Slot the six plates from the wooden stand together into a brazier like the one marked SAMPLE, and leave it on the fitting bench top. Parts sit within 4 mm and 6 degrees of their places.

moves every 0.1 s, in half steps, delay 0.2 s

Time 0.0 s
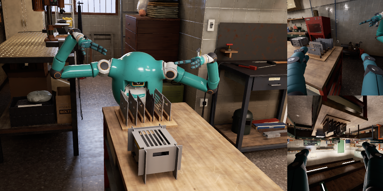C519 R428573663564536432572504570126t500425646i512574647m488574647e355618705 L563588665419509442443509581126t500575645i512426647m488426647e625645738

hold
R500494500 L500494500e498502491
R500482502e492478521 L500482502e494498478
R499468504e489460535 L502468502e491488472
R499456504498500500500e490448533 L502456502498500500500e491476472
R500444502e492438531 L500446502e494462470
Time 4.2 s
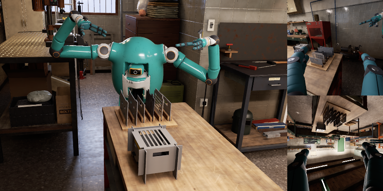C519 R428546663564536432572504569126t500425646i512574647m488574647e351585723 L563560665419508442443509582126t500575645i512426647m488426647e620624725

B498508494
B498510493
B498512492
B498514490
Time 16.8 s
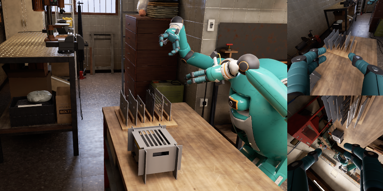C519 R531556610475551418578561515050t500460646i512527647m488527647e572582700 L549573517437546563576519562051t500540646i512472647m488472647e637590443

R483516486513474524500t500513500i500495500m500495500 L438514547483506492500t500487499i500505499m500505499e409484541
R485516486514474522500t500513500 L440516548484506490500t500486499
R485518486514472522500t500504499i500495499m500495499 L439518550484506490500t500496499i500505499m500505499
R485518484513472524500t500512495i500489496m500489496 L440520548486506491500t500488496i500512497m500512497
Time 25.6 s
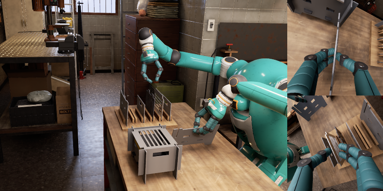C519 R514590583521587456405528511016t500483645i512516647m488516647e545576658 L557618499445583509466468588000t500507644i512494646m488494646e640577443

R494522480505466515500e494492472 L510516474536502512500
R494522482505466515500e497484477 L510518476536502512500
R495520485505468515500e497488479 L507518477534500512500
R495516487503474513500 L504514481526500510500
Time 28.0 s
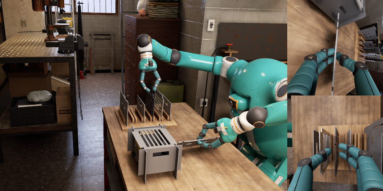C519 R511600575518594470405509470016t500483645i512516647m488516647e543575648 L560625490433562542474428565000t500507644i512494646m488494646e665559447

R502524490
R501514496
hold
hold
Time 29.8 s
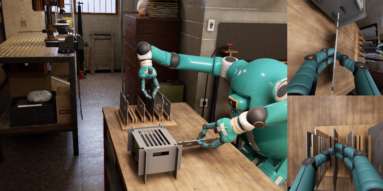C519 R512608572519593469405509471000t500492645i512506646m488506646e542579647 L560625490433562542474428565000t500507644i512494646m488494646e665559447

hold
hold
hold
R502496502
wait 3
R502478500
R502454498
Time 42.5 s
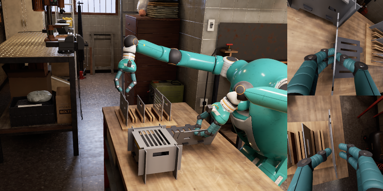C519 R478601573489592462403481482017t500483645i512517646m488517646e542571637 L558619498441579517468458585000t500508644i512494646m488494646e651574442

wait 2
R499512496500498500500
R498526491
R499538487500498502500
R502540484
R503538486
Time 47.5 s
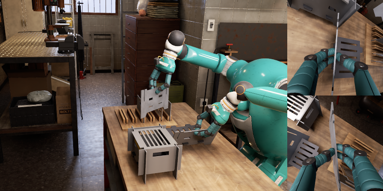C519 R518590536468593480428490568000t500493644i512507646m488506646e547560618 L558619498441579517468458585000t500508644i512494646m488494646e651574442

R546534513497538495500
R549538509498538498500
R552542506498534498500
R557544494498526498500
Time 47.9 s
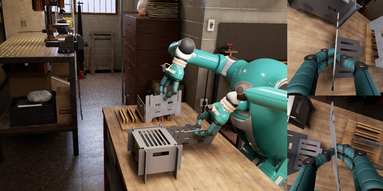C519 R528598539466593488449492586000t500493644i512507646m488506646e546562618 L558619498442579517468458585000t500508644i512494646m488494646e651574442

R555542486498518498500e505504479
R546536486500510498500e507494477
R533526489500506498500e506496483
R518514494e502502490
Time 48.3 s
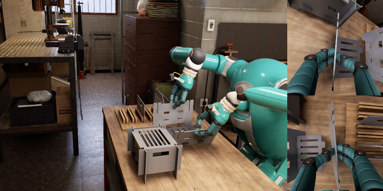C519 R539608539466594495467493594000t500493644i512507646m488506646e546565614 L558619498442579517468458585000t500508644i512494646m488494646e651574442

R507502497e501500496
Re500500500
hold
hold
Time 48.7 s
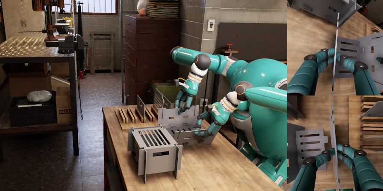C519 R544612537466594496470493595000t500493644i512507646m488506646e547565612 L558619498441579517468458585000t500508644i512494646m488494646e652574442

R504500491506502501500
R509498479514504503500
R509498477516504504500e524482448
R508498481514502503500e523476460
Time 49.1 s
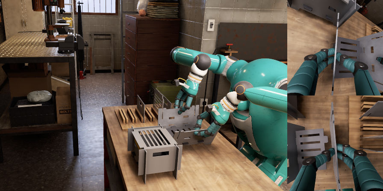C519 R544612537466594497470492595000t500493644i512507646m488506646e548564611 L558619498441579517468458585000t500508644i512494646m488494646e651574442

R505498487507502504500e519478471
R505498489e512484484
R504494493
R503494495
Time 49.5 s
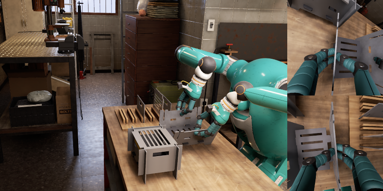C519 R545612533464593507473482595000t500493644i512507646m488506646e552560602 L558619498441579517468458585000t500508644i512494646m488494646e651574442

R503492497
R500494498
R500492498
R503492497
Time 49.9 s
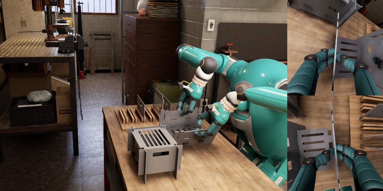C519 R546612531464593507473482595000t500493644i512506645m488506646e553559600 L558619498442579517468458585000t500508644i512494646m488494646e652574442

R503494495
R504496491
R505496489
R505498489
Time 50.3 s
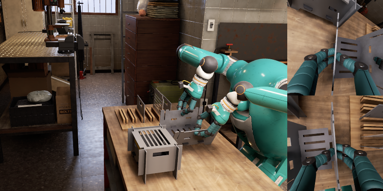C519 R546611531464593507473482595000t500493644i512506645m488506646e554559600 L558619497442579517468458585000t500508644i512494646m488494646e652574442

hold
R502498498
hold
hold
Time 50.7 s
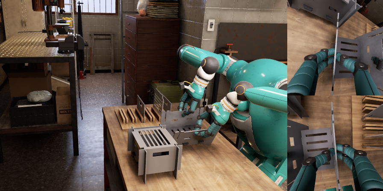C519 R547611529464593507473482595000t500493644i512506645m488506646e555559598 L558619497442579517468458585000t500508644i512494646m488494646e652574442

hold
R499498504496498499500 L499498506495500497500m500524486
R498500508493498496500 L495494511489500495500
R497502512489496495500 L494492519481500494500
R497504512485496494500 L492490525475500492500
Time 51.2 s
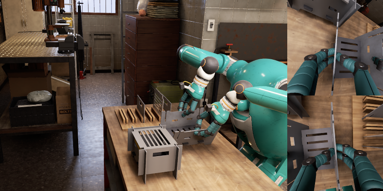C519 R547612529464593505472484595000t500493644i512506645m488506646e554559599 L557619498443581515467461586000t500508644i512494646m488494646e650575442

R495506513483496494500 L491490529473500492500
R494506515483494494500 L491492529472500489500
R497504514485494494500 L491494529472500489500
R497500512489496495500 L492496527473500492500
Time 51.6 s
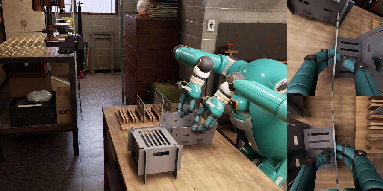C519 R546614532468595494469495595000t500493644i512506645m488506646e550562606 L556617503447585500466479591000t500508644i512494646m488494646e634582444

R500498508490498498500 L493498523479500493500
R501496506492498498500 L494498517483500494500
L495498511489500495500
R500496502 L498498508492500498500e483486511
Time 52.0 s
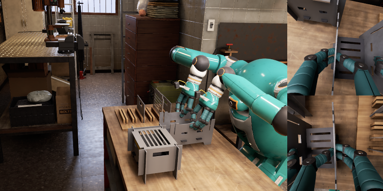C519 R545614534471595486466504594000t500493644i512506645m488506646e547564614 L554617507453587485465497594000t500508644i512494646m488494646e616584451

R500496500498500500500
hold
R502496500
hold
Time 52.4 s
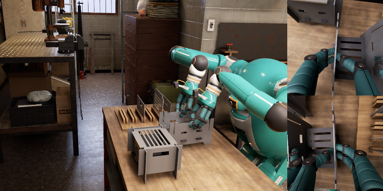C519 R545614534472595485466505594000t500493644i512506645m488506646e546564616 L554617508454587480465503594000t500508644i512494646m488494646e612582454

hold
R502498498502498502500 L500500500
R505498497 L502502500
R505500497502500502500
R502502498 L502502500502500500500
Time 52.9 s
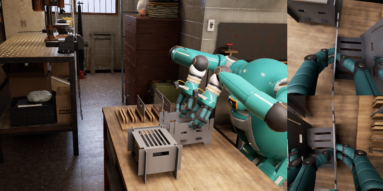C519 R545615534471595485465504594000t500493644i512506645m488506646e546564616 L554617508454587481465503594000t500508644i512494646m488494646e612582454

R502502498
R502502498
hold
hold
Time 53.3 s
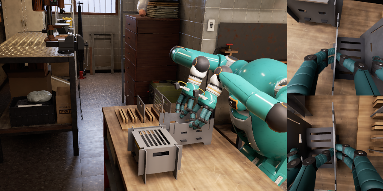C519 R545615534470594486466503594000t500493644i512506645m488506646e546564615 L554617508454586481465502594000t500508644i512494646m488494646e612582453

R500498500
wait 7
R500500500500500500500t500520489i500484492m500483491
Rt500506497i500495498m500495498
Rt500499500i500501500m500501500
Rt500498500i500502500m500502500
Rt500497500i500503500m500503500
Rt500496500i500504500m500505500
Rt500494500i500507500m500508500
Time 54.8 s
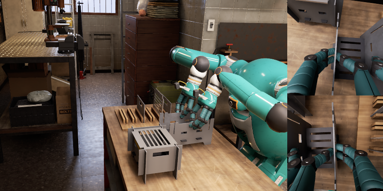C519 R545615534470594486465503594001t500490645i512508646m488508646e546564614 L554617508454586481465502594000t500508644i512494646m488494646e612582453

Ri500506501
Rm500504500
Rt500498500
R500496500i500501500
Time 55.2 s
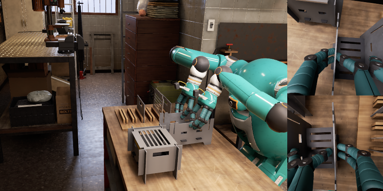C519 R545615534470594486465503594013t500484645i512514646m488515646e546564615 L554617508454586481465502594000t500508644i512494646m488494646e612582453

R502478500
R500460502
R495448505500496500500
R485448513500488500500
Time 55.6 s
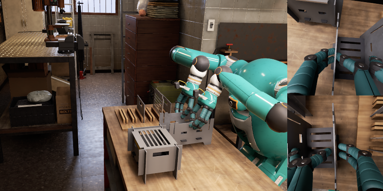C519 R545613534470594486465503594016t500483645i512516646m488516646e547563615 L554617508454586481465502594000t500508644i512494646m488494646e612582453

R467454527498478502500
R452466540497468503500
R447472545497462503500
R447472545499462504500
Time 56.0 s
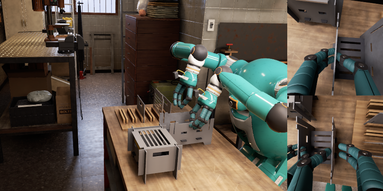C519 R542603536471594482457504590016t500482645i512516646m488516646e547559620 L554617508453586481465502594000t500508644i512494646m488494646e612582453

R447476545499462504500
R449480546497462503500
R450488548497462503500 L502502502498500500500
R454494547497462503500 L502502502496498499500
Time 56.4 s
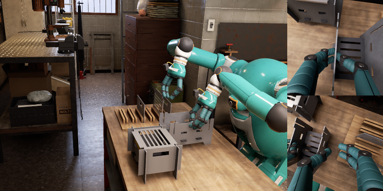C519 R530597546475593473434504575016t500482645i512516646m488516646e544560634 L554617508453586481465502594000t500508644i512494646m488494646e612582453

R456502549499462504500
R458506550499462506500 L502502500498498500500e497488503
R460510548497462503500 L502502502496498499500e495482503
R462512551497462503500 Le495486505
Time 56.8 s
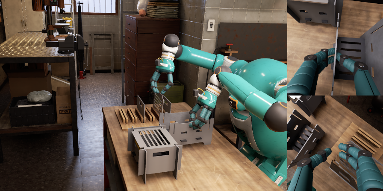C519 R520595556481592465415503553016t500482645i512516646m488516646e544564646 L554617509454586479464503593000t500508644i512494646m488494646e611582454

R460514550499464504500
R460512548499462504500
R462514551497462503500
R462512551497462503500
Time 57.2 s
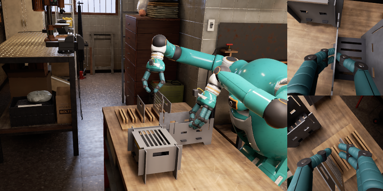C519 R511598567489590459404501528016t500482645i512516646m488516646e545569656 L554617509454586477463505593000t500508644i512494646m488494646e610579455

R460512550499462504500
R460514548499462504500
R463516547497462503500
R467520538497466503500
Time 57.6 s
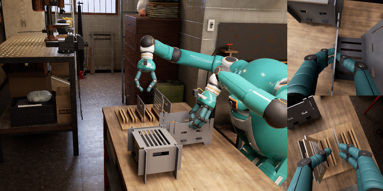C519 R503600577499589455400499500016t500482645i512516646m488516646e545573660 L554617509454586477464505593000t500508644i512494646m488494646e610579455

R480528514499480504500
R495532495502492502500
R502522492
R501506496500500500500
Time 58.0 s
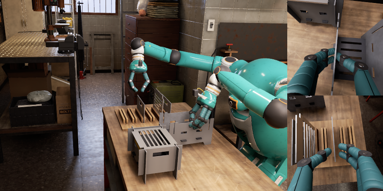C519 R497605584507589454403496477016t500482645i512516646m488516646e545577659 L554617509454586477463505593000t500508644i512494646m488494646e610579455

hold
hold
hold
R500502498
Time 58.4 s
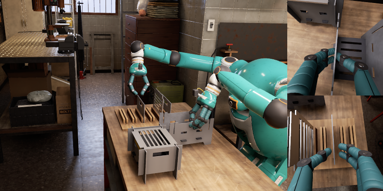C519 R497607583507589455403496477016t500482645i512516646m488516646e545578658 L554617509454586477463505593000t500508644i512494646m488494646e610579455

R503512495
R505526489
R506538481500502502500
R505546477
R506548475500500500500
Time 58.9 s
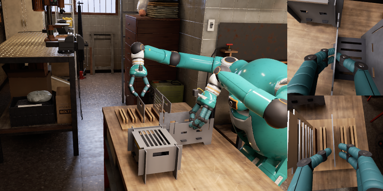C519 R497610582507589455403496477016t500482645i512516646m488516646e545579658 L554617509454586477463505593000t500508644i512494646m488494646e610579455

R505548477
R506540481
R505530487
R502516492
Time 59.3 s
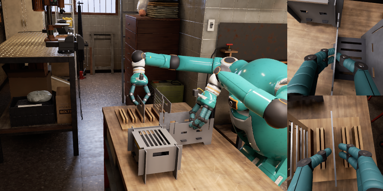C519 R498620577507589455403496477016t500482645i512516646m488516646e544584657 L554617509454586477463505593000t500508644i512494646m488494646e610579455

hold
R500500500
hold
Rt500503500i500496500m500497500
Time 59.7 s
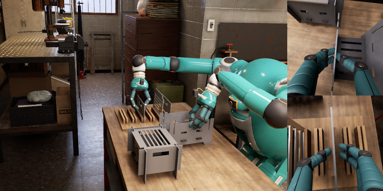C519 R499624575506589455403495477016t500482645i512516646m488516646e544586656 L554617509454586477463505593000t500508644i512494646m488494646e610579455

Rt500504500m500496500
Rt500504500i500496500m500496500
Rt500504500i500495500m500496500
Rt500504500m500496500
Rt500504500i500495500m500496500
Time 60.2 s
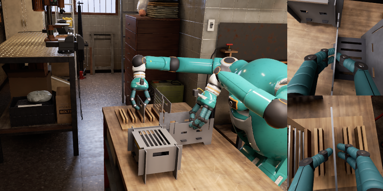C519 R499624575506589455403495477009t500486645i512512646m488513646e544586656 L554617509454586477463505593000t500508644i512494646m488494646e610579455

Rt500504500i500495500m500496500
Rt500499500i500495500m500495500
Ri500500499m500495500
Rt500512495i500492496m500493497
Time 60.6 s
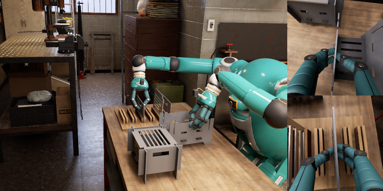C519 R499624575506589455403495477001t500490646i512508647m488508646e544586656 L554617509454586477463505593000t500508644i512494646m488494646e610579455

Rt500524487i500484492m500486492
Rt500531480i500477487m500479487
Rt500529481
Rt500528482i500476487
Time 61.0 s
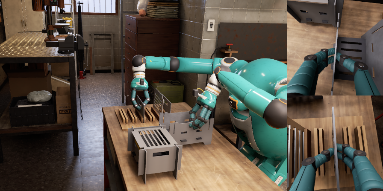C519 R499624575507589455403495477000t500492644i512506646m488506646e544586656 L554617509454586477463505593000t500508644i512494646m488494646e610579455

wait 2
R500478500
R500456498
R502434490
R506424481
R512412466500498500500
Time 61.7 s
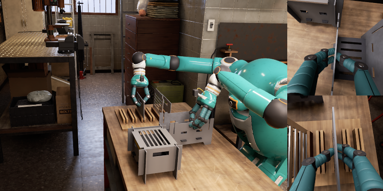C519 R499619575506589455403495477000t500492644i512506646m488506646e544584656 L554617509454586477463505593000t500508644i512494646m488494646e610579455

R516412456e496448456
R520412449500498502500
R525418444500498502500
R537442435500496500500
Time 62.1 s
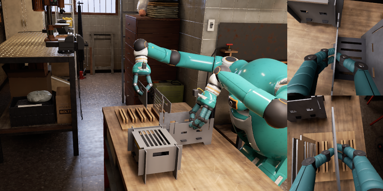C519 R502600567507589455403495476000t500492644i512506646m488506646e543575649 L554617509454586477463505593000t500508644i512494646m488494646e610579455

R550462425
R559486423500496502500
R561498422
R557506421498496502500
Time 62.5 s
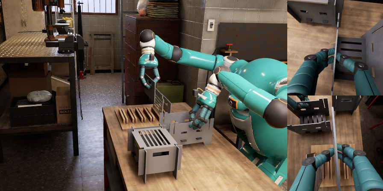C519 R511590553508589455404495474000t500492644i512506646m488506646e543568638 L554617509454586477463505593000t500508644i512494646m488494646e611579455

R551506421
R543510420
R535512420500498500500
R528512420
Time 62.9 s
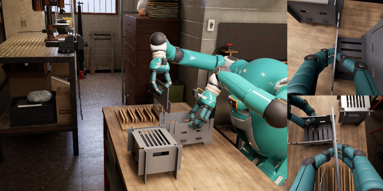C519 R523591536508589454404494472000t500492644i512506646m488506646e543567628 L554617509454586477463505593000t500508644i512494646m488494646e611579455

R523508425
R518508440
R513504460
R506502481
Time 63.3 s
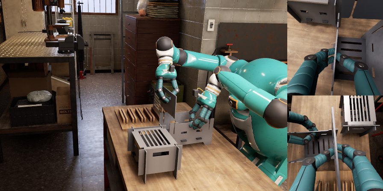C519 R528594519508589455405494471000t500492644i512506646m488506646e546567613 L554617509454586477463505593000t500508644i512494646m488494646e611579455

hold
hold
hold
R500502500497500503500
R500508500495500505500
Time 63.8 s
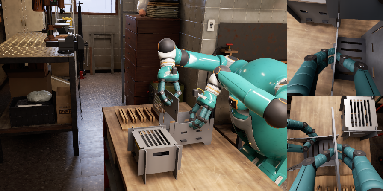C519 R530594515508589455405494471000t500492644i512506646m488506646e548567608 L554617509454586477463505593000t500508644i512494646m488494646e611579455

R500520500
R500528500
R500538500
R502544502t500527483i500476486
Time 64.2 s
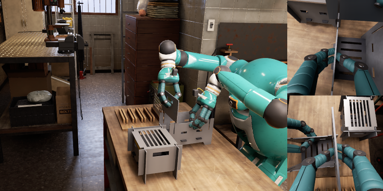C519 R529597515506588453405491471000t500492644i512506646m488506646e547569610 L554617509454586477464505593000t500508644i512494646m488494646e611579455

R502542502
R502536500
R500528500
R500526500
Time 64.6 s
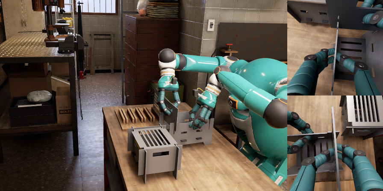C519 R530606515506588453405491471000t500492644i512505646m488506646e546574612 L554617509454586477463505593000t500508644i512494646m488494646e611579455

R500538500
R502554500
R502552500
R502536500
